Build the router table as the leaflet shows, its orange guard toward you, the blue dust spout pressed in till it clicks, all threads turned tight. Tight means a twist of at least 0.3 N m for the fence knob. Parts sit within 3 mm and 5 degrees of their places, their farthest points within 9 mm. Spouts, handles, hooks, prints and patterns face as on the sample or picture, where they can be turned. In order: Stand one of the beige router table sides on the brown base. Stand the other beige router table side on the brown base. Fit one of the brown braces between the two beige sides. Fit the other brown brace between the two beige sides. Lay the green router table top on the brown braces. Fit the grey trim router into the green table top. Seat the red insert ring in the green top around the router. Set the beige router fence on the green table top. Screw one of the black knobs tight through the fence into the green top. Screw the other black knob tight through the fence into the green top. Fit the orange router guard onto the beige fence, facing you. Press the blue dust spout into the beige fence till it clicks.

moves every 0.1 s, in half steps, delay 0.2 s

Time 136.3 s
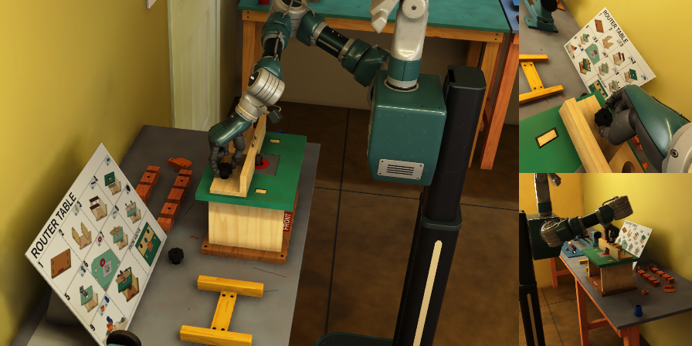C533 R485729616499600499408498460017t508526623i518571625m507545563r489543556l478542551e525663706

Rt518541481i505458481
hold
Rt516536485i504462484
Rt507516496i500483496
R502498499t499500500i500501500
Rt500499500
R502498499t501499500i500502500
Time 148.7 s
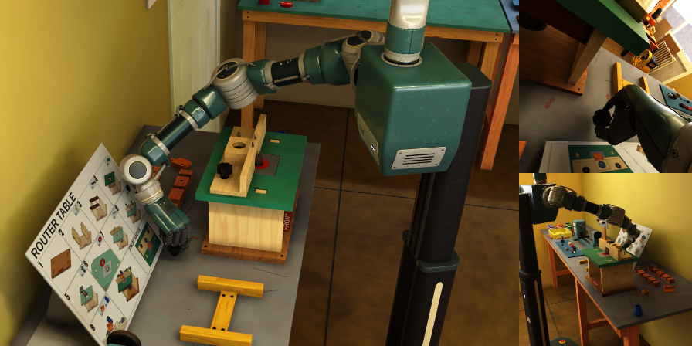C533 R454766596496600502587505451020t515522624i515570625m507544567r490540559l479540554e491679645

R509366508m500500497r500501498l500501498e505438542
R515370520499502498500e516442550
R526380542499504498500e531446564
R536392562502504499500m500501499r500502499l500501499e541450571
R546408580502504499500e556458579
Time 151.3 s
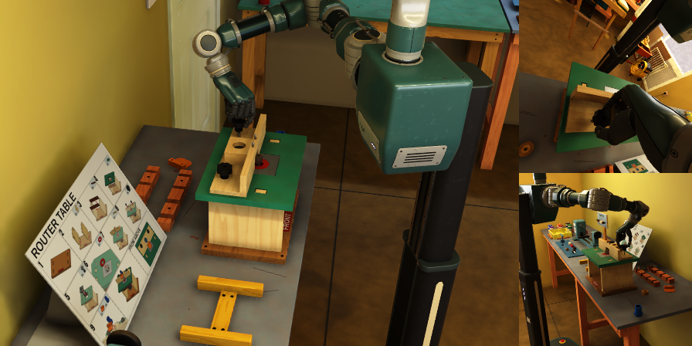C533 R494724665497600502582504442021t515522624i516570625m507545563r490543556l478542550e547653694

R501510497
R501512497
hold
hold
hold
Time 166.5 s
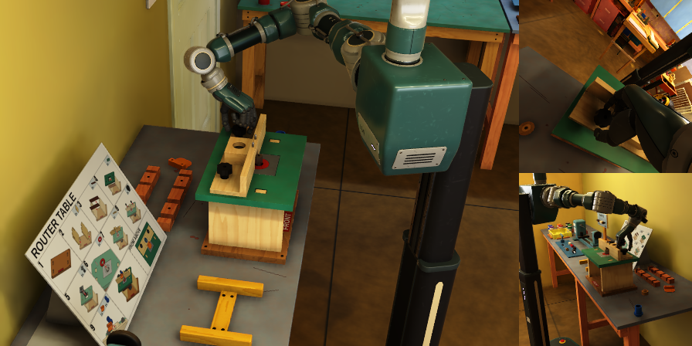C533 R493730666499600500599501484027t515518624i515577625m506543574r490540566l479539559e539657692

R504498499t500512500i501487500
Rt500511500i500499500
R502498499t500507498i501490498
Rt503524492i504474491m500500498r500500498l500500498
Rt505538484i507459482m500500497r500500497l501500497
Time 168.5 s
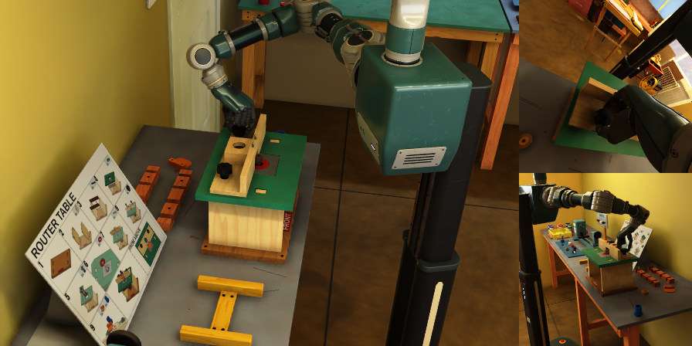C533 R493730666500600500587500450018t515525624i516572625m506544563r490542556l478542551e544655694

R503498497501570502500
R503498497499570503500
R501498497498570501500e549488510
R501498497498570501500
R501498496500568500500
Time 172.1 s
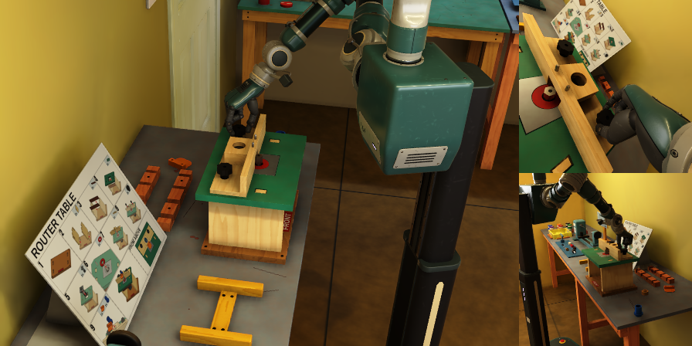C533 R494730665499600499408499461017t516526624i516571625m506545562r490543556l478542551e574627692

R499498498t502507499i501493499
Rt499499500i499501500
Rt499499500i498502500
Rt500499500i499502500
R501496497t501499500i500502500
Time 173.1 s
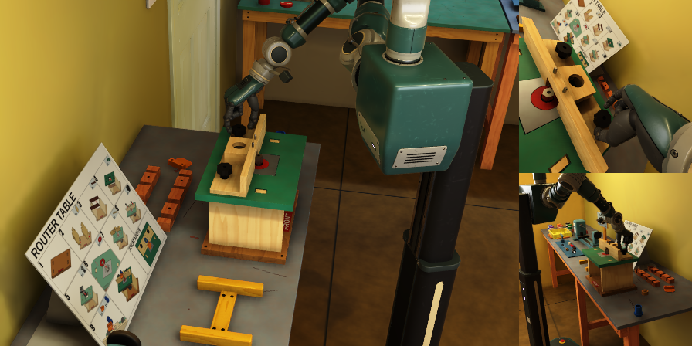C533 R494725665500600499408499462036t516513624i516584626m506544567r490540558l478541554e578625690

R501460497i500497500m500499504r500500502l500500503
R499480498r500500502
Rr500500502
R499500496m500500501r500500502l501500501
Rt500501500r500500502
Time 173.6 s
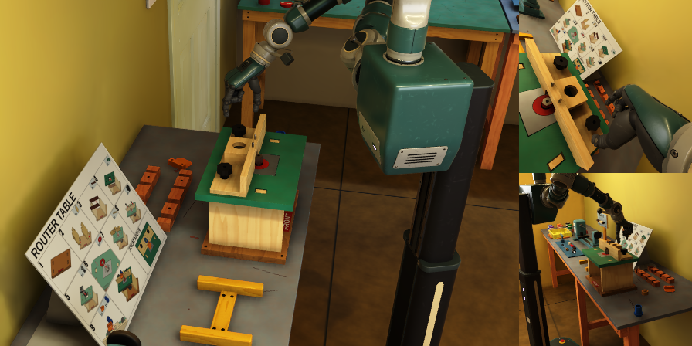C533 R494715665500600499408499462045t515506624i515587625m506543573r490540563l478540558e584623689

Rl500499501
Rl500499501
R501500496
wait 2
R499500496 B499498499
B496491494
B492482488
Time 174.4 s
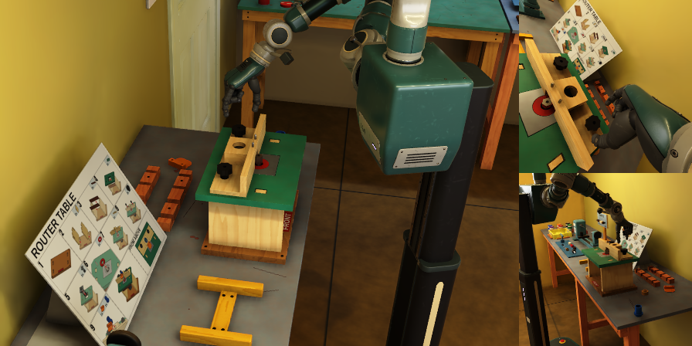C533 R494715665500600499408499462044t515506624i515587625m506543574r490540566l478539560e584623689

B487472481
B483465476
B480459473
B479458472
R502498493 B480458472
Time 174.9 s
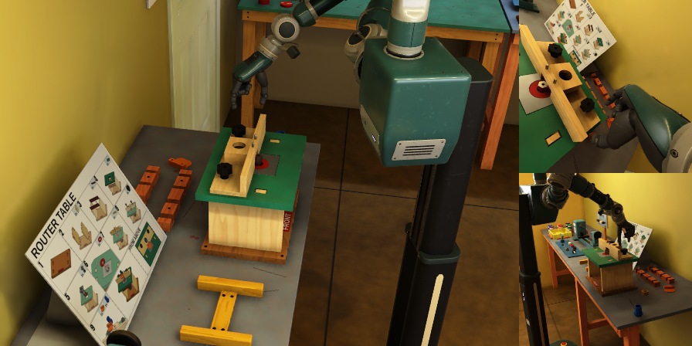C533 R505715686500600499405499468044t515506624i515587625m506543574r490540566l478539560e596624704

B482462474
B484467477
B488475482
B492484488
B497493495
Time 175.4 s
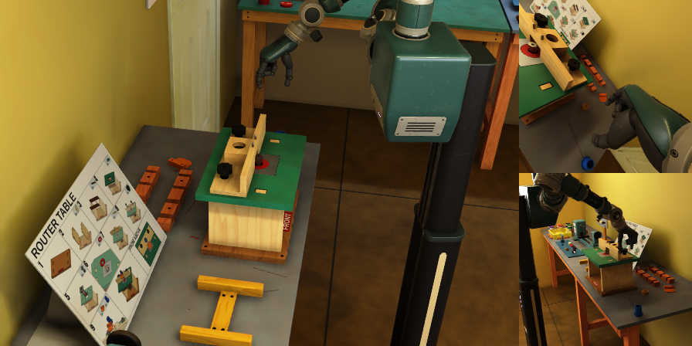C533 R520715711500600499403499476044t515506624i515587625m506543574r490540566l478539560e613623722

hold
hold
hold
hold
hold
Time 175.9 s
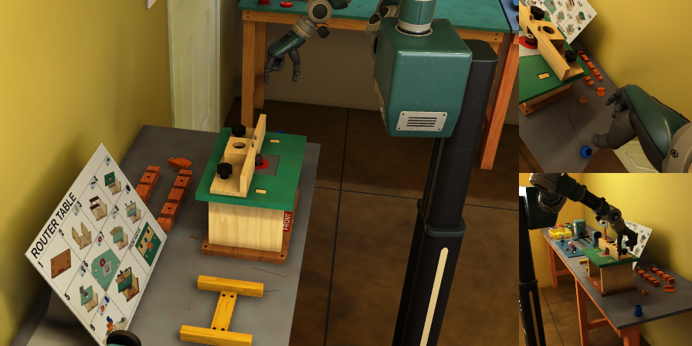C533 R523715714500600499403499477044t515506624i515587625m506543574r490540566l478539560e615623724

hold
hold
hold
R477502493500502500500
R455508491497508499500
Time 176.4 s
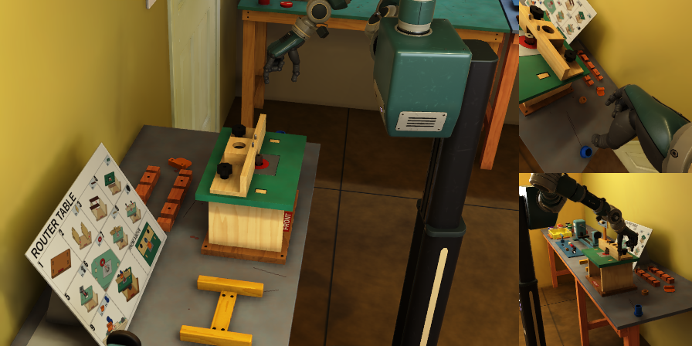C533 R523715715500600499403499477044t515506624i515587625m506543574r490540566l478539560e615623724

R432524492493518498500
R422538491491526499500e415526531
R413550490491534499500e422564537
R406556488490542501500e430598537
R400562490488546502500
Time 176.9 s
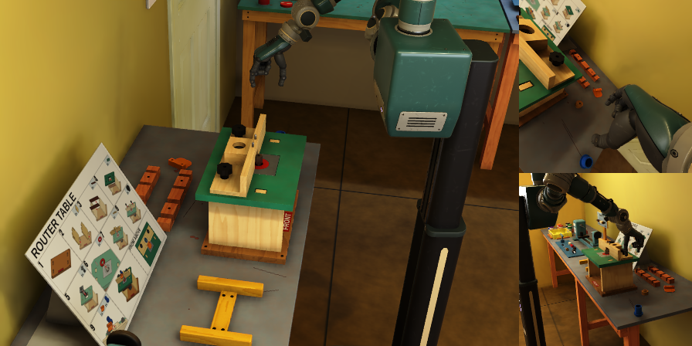C533 R509721714501600495400500490044t515506624i515587625m506543574r490540566l478539560e598629731

R401568492488548502500
R399572492489550504500
R401576492489550506500
R403578491489548506500
R407580490489546506500
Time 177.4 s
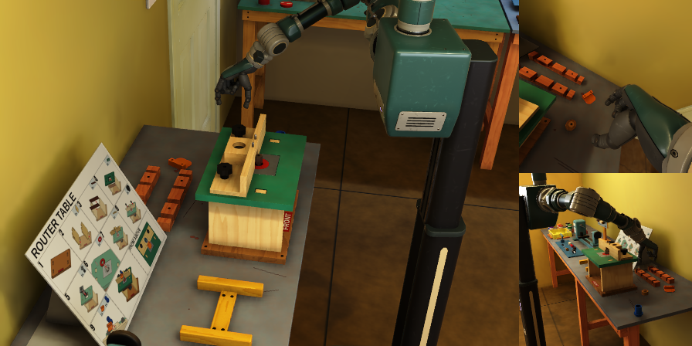C533 R483738712495599484405500531044t515506624i515587625m506543574r490540566l478539560e577657735

R409582491492540507500
R411586490495526506500
R415590491499512503500
R422590493e423572443
R437586495e432558444
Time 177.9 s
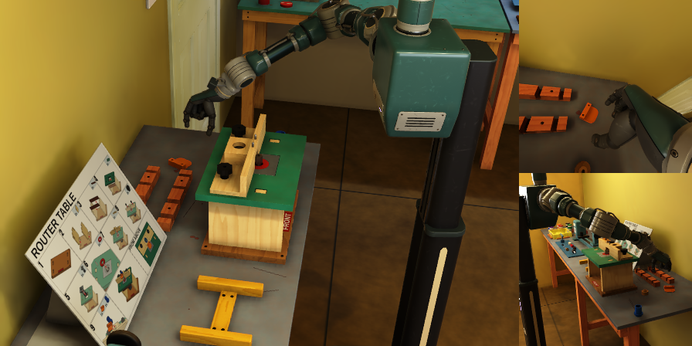C533 R458759710485597480419500558044t515506624i515587625m506543574r490540566l478539560e557681726

R459570496
R482550495
R496522499
hold
R502498499
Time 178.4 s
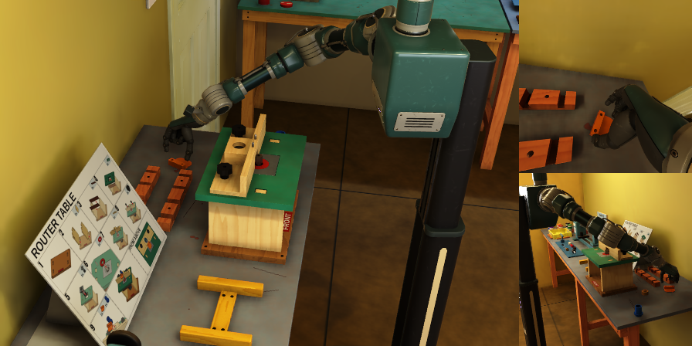C533 R446778709485597480419500559044t515506624i515587625m506543574r490540566l478539560e546691716

hold
R501504497
R504516499
R506528500502498499500
R506532500
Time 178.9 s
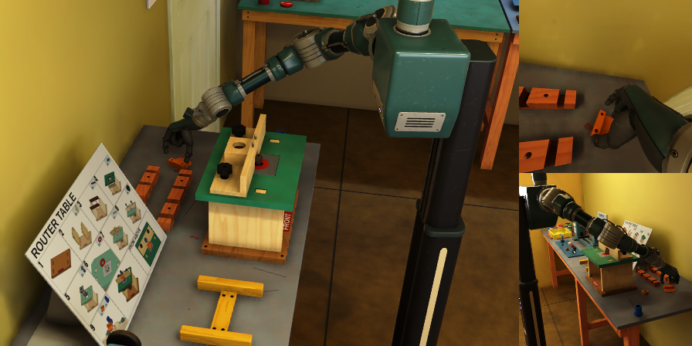C533 R446778709485597480419500559044t515506624i515587625m506543574r490540566l478539560e546692716

R504526499
hold
hold
R502498499
hold
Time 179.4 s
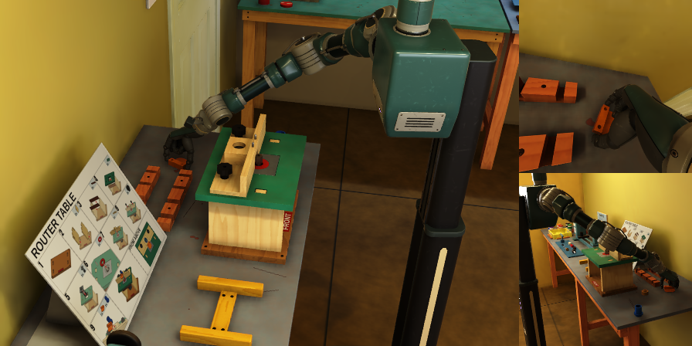C533 R446785709486597481419499558044t515506624i515587625m506543574r490540566l478539560e545695713

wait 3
R503496497
R506494498
hold
R504498499
hold
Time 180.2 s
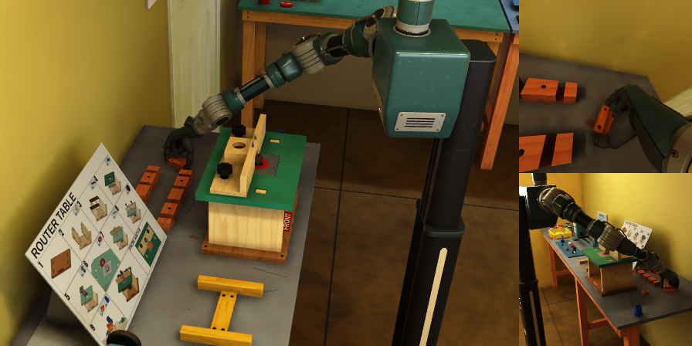C533 R447784709485597481419499558044t515506624i515587625m506543574r490540566l478539560e545695714

Rt500502500i500498500
Rt500507500i500493500
Rt500512500i500488500
Rt500511500i500488500
Rt500501500i500499500
Rt501506499i501492499m500500498r500501499l500500499
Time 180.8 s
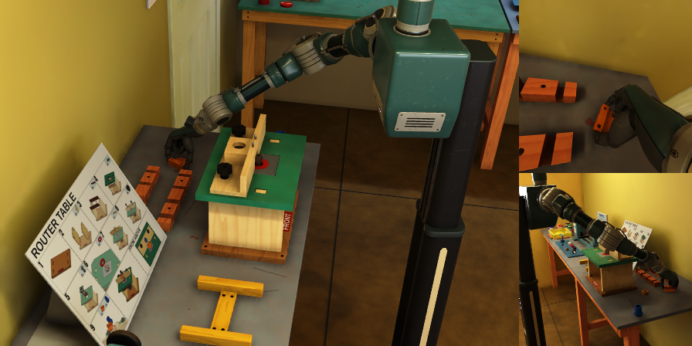C533 R447784709485597481419499558036t515511624i515581626m506543574r490540566l478539560e545695713

Rt501514498i501486498m500500497r500500497l501500497
Rt501517498i502483498m500500497
R501496497t501519498i502482498m500500497r500500497l501501497
R503474497501496502500i502481497m500500497r500500497l501500497
R503446497501490502500m500500497r500500497l500500498
R505424496500472500500m500500497r500500497l500500498
R508420491499452498500
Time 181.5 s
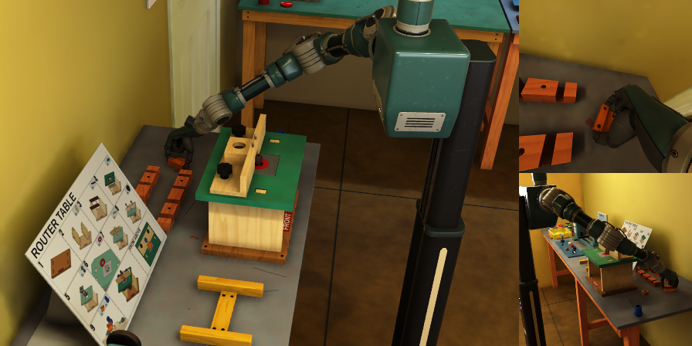C533 R447781709485597481418499557034t515513624i516580626m506544569r490540561l479539555e547692716

R509428489500444500500i501482497m500500497r500501497l500501498
R509444489500448500500
R509458489500452500500m500500497l500501498
R509460489500450500500m500501498r499501499
R510458486500444500500
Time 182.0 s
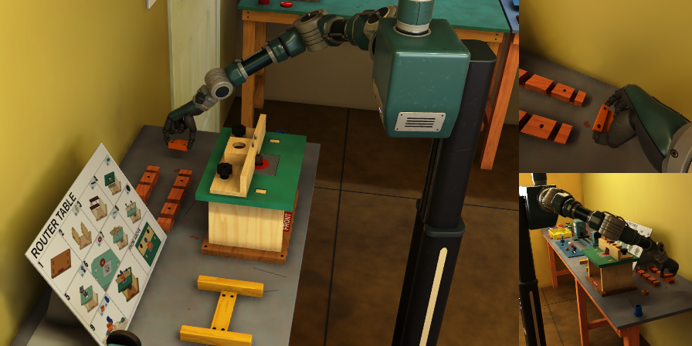C533 R448765708495597477402500521034t515512624i515580625m506544565r491541557l479540552e548679723

R512456484500440500500
R512454479498434501500m500501499r500502499l500501499
R516452476499428503500
R517450474501426502500
R519452473500426500500
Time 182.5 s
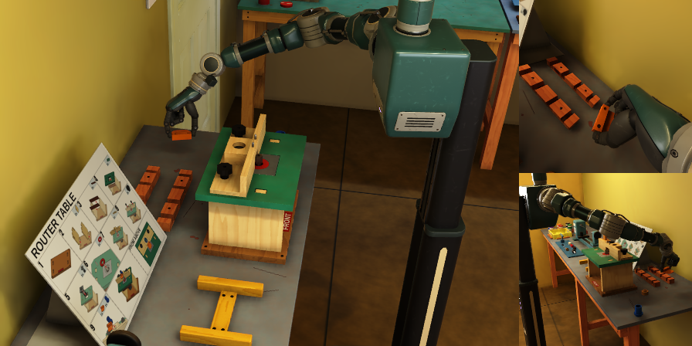C533 R451754704507597476405500470035t515512624i515580625m506545563r490542556l478542551e546680722

R519454473500428500500
R521456472500428500500
R522458470502426499500
R524458469502426499500
R527462466502428499500
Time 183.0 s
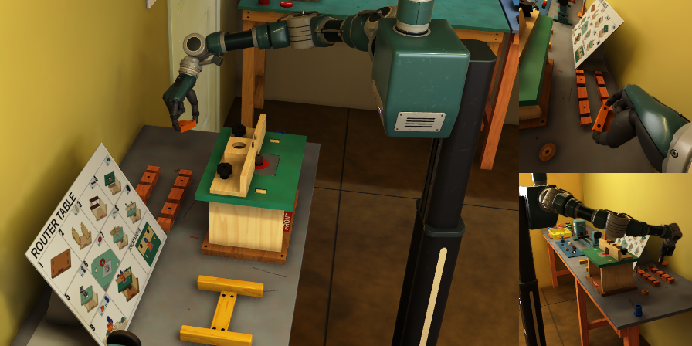C533 R456742697520597486447499415035t515512624i515580625m506545562r490543556l478542551e536679715

R529462466502428499500e451478465
R528464464502426499500e451472463
R528464464502428499500
R530466463502428499500
R532468463502428499500
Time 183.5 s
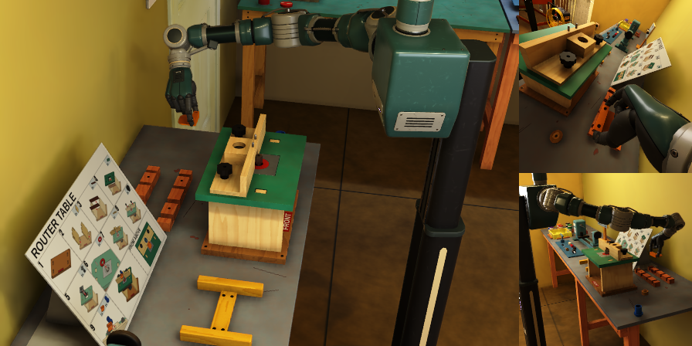C533 R462733690524597500502499400035t515512624i515580625m506545562r490543556l478542551e525674708

R532468463502428499500
R533470460502428499500t500519497e477484480
R533470460502428499500e479470486
R533472460500428500500e477456488
R535474459500428500500e480448490
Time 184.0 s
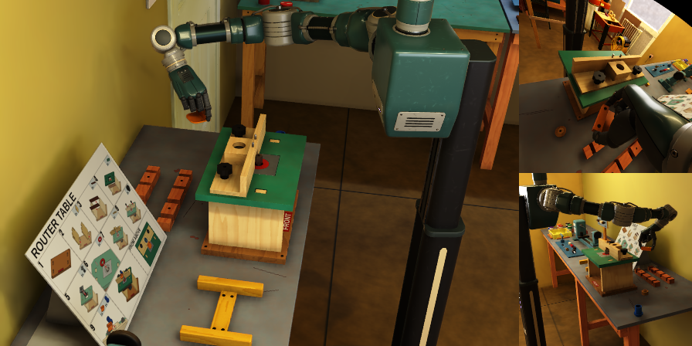C533 R469726682518597515562501421035t515512624i515580625m506545563r490543556l478542551e520670704

R535474459502430499500e479442486
R537476459502430499500e481438485
R537478459500428500500e483434485
R537480459499428498500
R537478459499430498500
